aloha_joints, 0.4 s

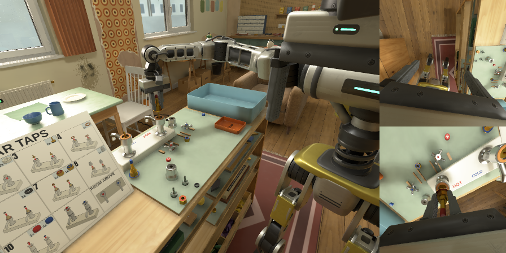R joints 70 101 -69 84 -86 92 -103, 288 -618 181, 0 0 -100, 100 -6 0, 23. L joints 132 10 -101 78 -50 96 -114, 404 -1 390, 0 0 -100, 0 -100 0, 110. Torso joints 467. Base. Camera 649 60 513, -53 -68 -50, -78 63 -4
[2.296, 0.172, -1.763, 1.357, -0.865, 1.678, -1.986, 1.00, 1.219, 1.761, -1.203, 1.465, -1.508, 1.598, -1.799, 0.21, 0.467, 0.000, 0.000, 0.000]

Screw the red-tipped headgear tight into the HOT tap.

[2.297, 0.172, -1.763, 1.358, -0.865, 1.677, -1.986, 1.00, 1.198, 1.766, -1.238, 1.477, -1.497, 1.544, -1.793, 0.00, 0.467, 0.000, 0.000, 0.000]
